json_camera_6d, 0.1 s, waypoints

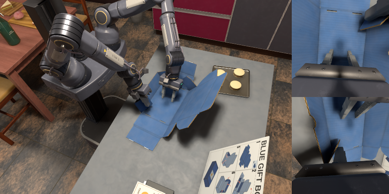R 7 34 1051, 41 69 60, 76 11 -64, 0. L 118 3 1107, -8 81 58, -86 -36 37, 45. Base. Camera 1759, -10 -60 -79
{"right": {"position": [0.007, 0.034, 1.051], "rotation": [0.508, -0.716, 0.479, 0.758, 0.108, -0.643], "gripper": 0.000}, "left": {"position": [0.118, 0.003, 1.107], "rotation": [-0.510, 0.463, -0.725, -0.856, -0.356, 0.375], "gripper": 0.045}, "base": [0.000, 0.000, 0.000]}

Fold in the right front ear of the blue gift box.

{"right": {"position": [0.027, 0.050, 1.046], "rotation": [0.478, -0.785, 0.394, 0.792, 0.192, -0.579], "gripper": 0.000}, "left": {"position": [0.118, 0.010, 1.118], "rotation": [-0.508, 0.464, -0.725, -0.857, -0.354, 0.374], "gripper": 0.045}, "base": [0.000, 0.000, -0.001]}
